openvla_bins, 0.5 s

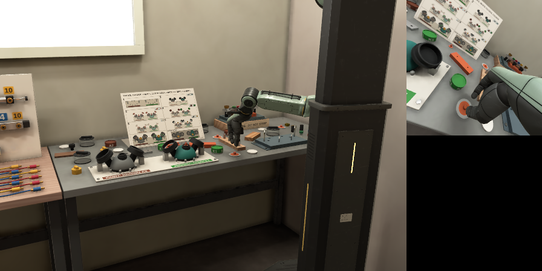R 147 29 1754, 0 96 27, -31 -26 92, 11, tips 19 35 149, 21 77 150, 8 52 89, -13 48 80. Base. Camera 568, 0 -96 -27

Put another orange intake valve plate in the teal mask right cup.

132 140 133 128 129 129 25 128 128 128 128 128 128 128 128 128 128 128 128 128 128 128
